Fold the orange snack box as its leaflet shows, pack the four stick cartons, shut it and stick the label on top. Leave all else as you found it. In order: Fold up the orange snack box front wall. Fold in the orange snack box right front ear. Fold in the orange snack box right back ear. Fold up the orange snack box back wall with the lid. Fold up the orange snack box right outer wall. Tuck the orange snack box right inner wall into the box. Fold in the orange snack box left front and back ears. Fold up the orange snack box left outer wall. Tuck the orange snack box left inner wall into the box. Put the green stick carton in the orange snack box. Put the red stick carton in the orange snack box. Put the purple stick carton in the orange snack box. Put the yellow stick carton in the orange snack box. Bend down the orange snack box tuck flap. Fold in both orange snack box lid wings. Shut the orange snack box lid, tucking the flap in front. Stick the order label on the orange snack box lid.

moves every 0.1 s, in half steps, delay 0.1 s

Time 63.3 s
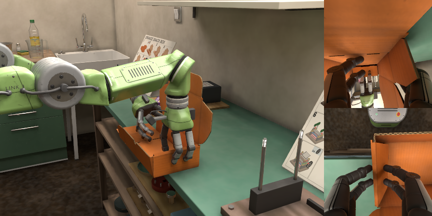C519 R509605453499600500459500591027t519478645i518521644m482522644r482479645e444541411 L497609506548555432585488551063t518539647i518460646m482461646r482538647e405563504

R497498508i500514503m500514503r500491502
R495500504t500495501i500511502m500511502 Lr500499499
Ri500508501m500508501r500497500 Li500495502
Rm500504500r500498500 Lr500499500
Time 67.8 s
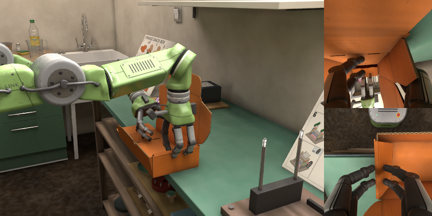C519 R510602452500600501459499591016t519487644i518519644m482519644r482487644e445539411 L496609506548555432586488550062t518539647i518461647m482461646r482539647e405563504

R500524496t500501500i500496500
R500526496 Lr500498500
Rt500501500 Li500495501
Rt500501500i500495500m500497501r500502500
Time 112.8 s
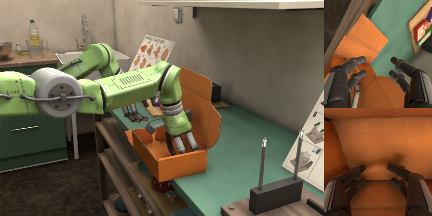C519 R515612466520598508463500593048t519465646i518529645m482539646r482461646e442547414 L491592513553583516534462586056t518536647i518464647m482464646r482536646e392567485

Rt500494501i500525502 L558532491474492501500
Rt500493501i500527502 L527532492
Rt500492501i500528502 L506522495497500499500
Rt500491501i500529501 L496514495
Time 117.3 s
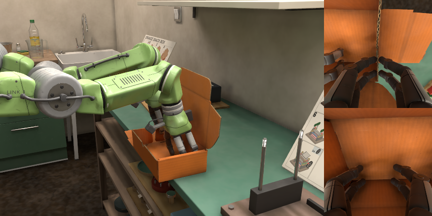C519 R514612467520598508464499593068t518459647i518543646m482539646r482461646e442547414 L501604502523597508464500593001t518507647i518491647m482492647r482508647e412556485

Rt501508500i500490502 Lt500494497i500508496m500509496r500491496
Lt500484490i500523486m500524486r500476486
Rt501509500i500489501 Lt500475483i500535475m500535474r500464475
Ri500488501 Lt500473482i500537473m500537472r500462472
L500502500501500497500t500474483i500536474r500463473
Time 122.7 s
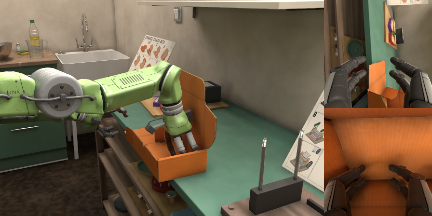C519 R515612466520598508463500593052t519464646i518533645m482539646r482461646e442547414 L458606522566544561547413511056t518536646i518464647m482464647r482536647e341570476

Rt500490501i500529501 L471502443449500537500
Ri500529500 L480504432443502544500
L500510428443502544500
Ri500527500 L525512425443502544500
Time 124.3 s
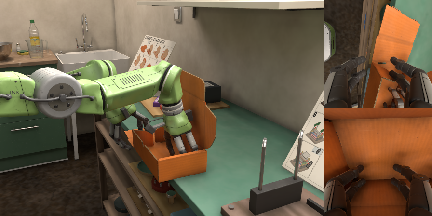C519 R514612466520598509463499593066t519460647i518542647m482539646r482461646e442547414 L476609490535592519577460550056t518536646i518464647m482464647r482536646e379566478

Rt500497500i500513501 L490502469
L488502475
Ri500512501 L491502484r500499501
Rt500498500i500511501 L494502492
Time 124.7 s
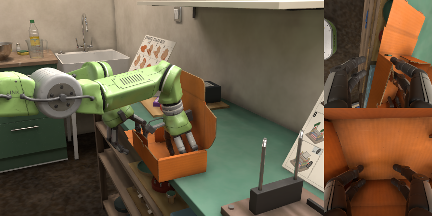C519 R514612466520598509463499593066t518460647i518542647m482539646r482461646e442547414 L474609483535592519577460550056t518536646i518464647m482464647r482537646e377566478

L503502505
Ri500510501 L514502520r500498500
Rt500499501i500509502 L518502538r500498500
L516502554r500498500
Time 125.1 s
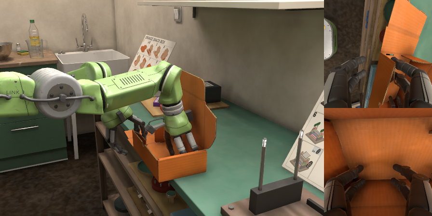C519 R514612466520598509463499593067t518460646i518542646m482539646r482461646e442547414 L475609485535592519577460550056t518536646i518464647m482464647r482537647e378566478

Rt500500501i500508502 L502502563
Ri500507502 L488500565
L471494571509498491500r500500499e459514501
Ri500506502e493518499 L456486577528498479500e421522495
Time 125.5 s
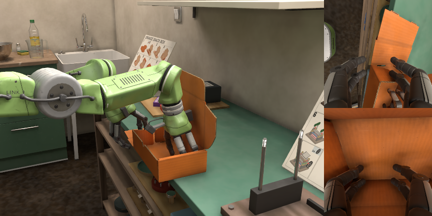C519 R514612466520598509463499593066t518460647i518542647m482539646r482461646e442547414 L474609497535592519577460550056t518536646i518464647m482464647r482535647e376567479

Rt500501500 L449484581547498467500r500501500
Ri500505502 L449488576556498459500
Rt500502500 L450498569560500457500
Ri500504501 L452506564561500456500
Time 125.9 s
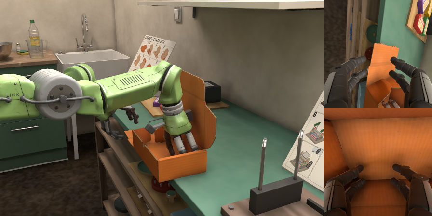C519 R514612466520598509464499593066t518459647i518542647m482539646r482461646e442548414 L464606514554571545563430534056t518536646i518464647m482464647r482536647e352571477

L464508547551500463500
Rt500503501i500503502 L483506521529502478500
Ri500502502
L504502500
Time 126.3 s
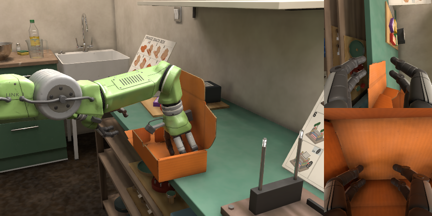C519 R514612466520598509464499593066t518459647i518542646m482539646r482461646e442548414 L458606522566544561547413511056t518536646i518464647m482464647r482536647e341571476

Rt500504500i500501502
L507514501
Ri500500502 L512538501
Rt500505500 L528544507
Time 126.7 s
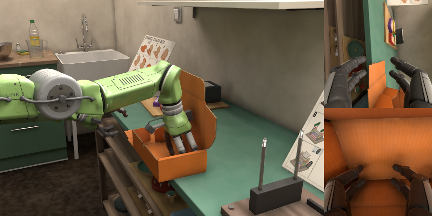C519 R514612466520598508464499593066t518459647i518542647m482539646r482461646e442548414 L459607522566543561547412511056t518536646i518464647m482464647r482536647e342572476

Ri500499502 L556526516
L564498519
Rt500506500i500498502 L541478512
L513466505499502503500
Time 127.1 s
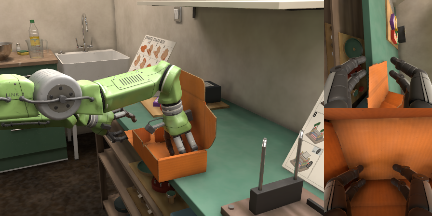C519 R514612466520598509464499593066t518459647i518542647m482539646r482461646e442548414 L468611525566543561547412511056t518536646i518464647m482464647r482536647e352575476

Ri500497501 L503458501499504503500
Rt500507499 L505452496499504503500
Ri500496501 L507448492499504503500m500501499
Ri500495502 L509448487495506504500
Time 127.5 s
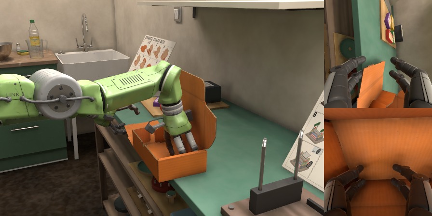C519 R514612466520598508464499593065t518460647i518542646m482539646r482461646e442548414 L469602525567544559548413510056t518536646i518464647m482463647r482536647e351573476

Rt501506500i500495502 L512448483493506503500m500502499
Ri500495502 L515448480488506503500
Ri500495502 L518452476484506503500m500503500
Ri500494502 L519456474477506506500
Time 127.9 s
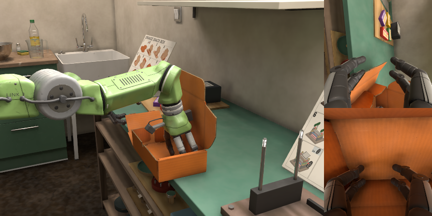C519 R514612467520598509463499593064t518461646i518541646m482539646r482461646e442548414 L471591521568549554551415513056t518536646i518464647m482462646r482536647e354571477

L520462471470506507500m500504500
Ri500494502 L524468471466504507500
Ri500493502 L527478472459504508500
L531484477458502508500
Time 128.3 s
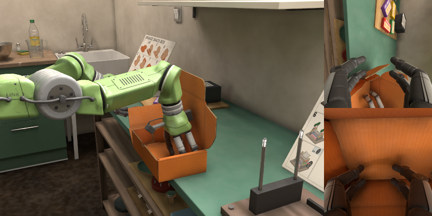C519 R514612467520598509463499593063t519461647i518541647m482539646r482461646e442548414 L475584515568562540555422529056t518536646i518464647m482464647r482536647e362568477

L536490483462500509500
L542496487467496511500
Rt500505500i500493501 L548500493471492513500
L547502498474490514500
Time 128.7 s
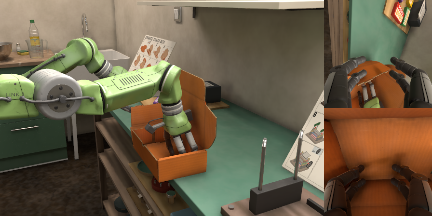C519 R514612467520598509463499593062t519462647i518540647m482539646r482461646e442548414 L482582511563574523559435548056t518536646i518464647m482465647r482536647e376565480

L546502499477490513500
L539504498479490512500
Ri500492501 L531504497483490510500
Rt500504500 L522512496486490509500m500499500
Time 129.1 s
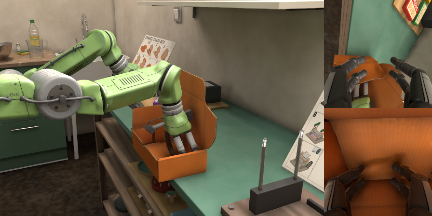C519 R514612467520598509464499593062t519462647i518540647m482539646r482461646e442548414 L490583510555582515560449561056t518536646i518464647m482466647r482536647e388560484

L514524496488490508500
L503536497488488508500
L499540498486482509500
L497536497484476512500m500498500
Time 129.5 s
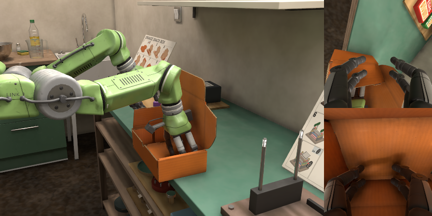C519 R514612467520598509464499593062t518461647i518540647m482539646r482461646e442548414 L491588510549586511558458570056t518536646i518464647m482466647r482536647e391559484

L498522496481470515500
Ri500492500 L497512495480466518500
L498506490481464520500m500498500
Ri500491500 L497504488481460520500
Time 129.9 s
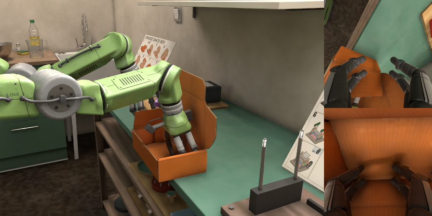C519 R514612467520598509464499593062t518461647i518540646m482539646r482461646e442548414 L490592509537592508544475586056t518536646i518464647m482465647r482536647e396555486

L498502486481458520500m500497500
Ri500491501 L498504486484464518500
L501502488492480510500
Lm500496500
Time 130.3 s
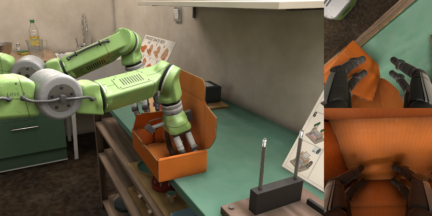C519 R514612467520598508464499593062t518461647i518540646m482539646r482461646e442548414 L488593507523597505523490597056t518536646i518464647m482466646r482536647e401551486

hold
L504500498m500495500
L502502495498494505500t500495501i500505500m500504501r500495500
L500502485492478512500t500490501i500511500m500510501r500489500
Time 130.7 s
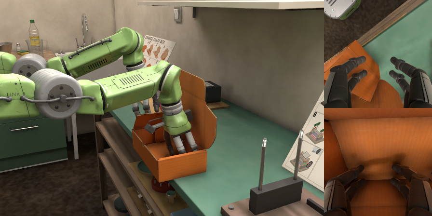C519 R514612467520598508464499593062t518461647i518540646m482539646r482461646e442548414 L488593507522598504520491598054t518535647i518465647m482466646r482536647e402550487

L498504477489464518500t500488500i500512500m500511500r500488500
L497506470489458523500t500493498i500510498m500509498r500490498
L498506468491456524500t500483494i500524492m500522492r500476492
L501506469494456520500t500477491i500531486m500529487r500468486
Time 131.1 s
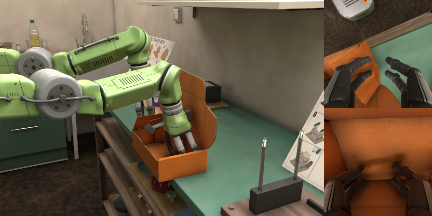C519 R514612467520598508464499593062t518461646i518540646m482539646r482461646e442548414 L486594501507600500494500600024t518521645i518481645m482484644r482520645e408544486

Ri500490501 L502510471496456515500t500484495i500521492m500518493r500478492
L507512472499458507500t500512505i500485506m500480508r500515506
L514512478501466502500t500515506m500474509
Rt500504501i500490502 L520516486501482502500m500471508
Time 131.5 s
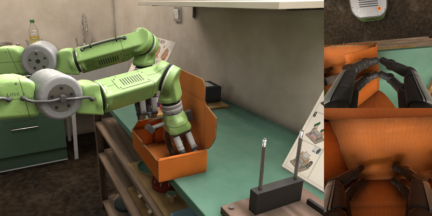C519 R514612467520598508464499593062t518461646i518540646m482539646r482461646e442548414 L487596497501600500466500594017t518519646i518487644m482487644r482517645e411541485

L523520492i500489503m500476505
L522526496i500491503m500480504
Ri500490501 L522528499i500497501m500486502
Rt500504500 L521526502m500494501
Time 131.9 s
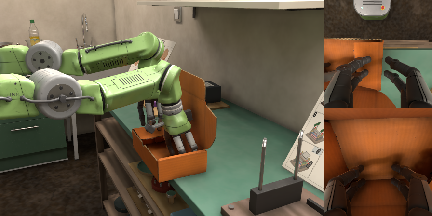C519 R514612467520598509464499593062t518461647i518540647m482539646r482461646e442547414 L491599495500600500464500593031t518523647i518476647m482464649r482523646e415541485

L517526503502500499500i500501500m500509499
L514524507m500513498
L511522506m500512498
Rt500504499i500489500 L507514506
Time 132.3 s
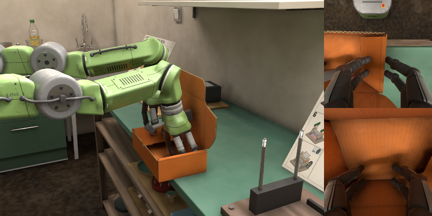C519 R514612467520598509464499593062t518461647i518540647m482539646r482461646e442547414 L493603496500600500463500593031t518523647i518476647m482474647r482523646e418542486

Lm500503499
hold
Rt500504500
Ri500489500 L502506504t500494500i500501500r500495500
L502508504t500489500m500501500r500490500
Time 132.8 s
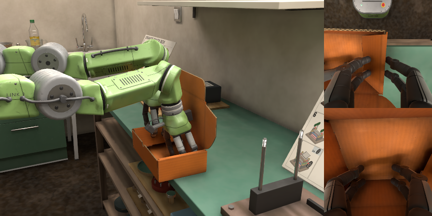C519 R514612467519598509464499593062t518461646i518539647m482539646r482461646e442548414 L494604496500600500463500593031t518523647i518476647m482476647r482523646e418542486

L501508506t500488500r500488500
L501506506t500495497i500512497m500511497r500493497
L500506504t500496496i500515495m500515495r500494496
L500504504t500496496i500516495m500516495r500494496
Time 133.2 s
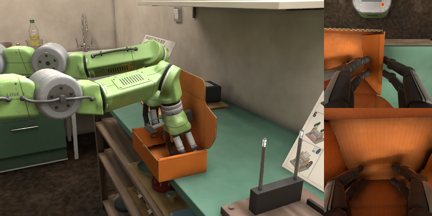C519 R514612467520598509464499593062t518460646i518539646m482539646r482461646e442548414 L493604497500600500463500593023t518516647i518477647m482477646r482516646e417543486

L501502506i500512496
L501500506t500495498r500493497
Lt500495498i500509497m500509497r500492497
L500498504t500495498i500510497m500509497r500491497
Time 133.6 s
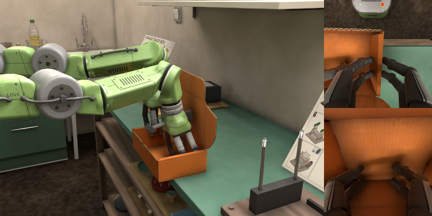C519 R514612467520598509464499593062t518461646i518540646m482539646r482461646e442548414 L493605498500600500463500593014t518514644i518484645m482484645r482513644e417543486

Lt500494498i500511496m500511496r500491497
Li500513495m500512495r500490496
Lt500493498i500514495m500514495r500489496
Lt500493497i500515494m500515494r500488495
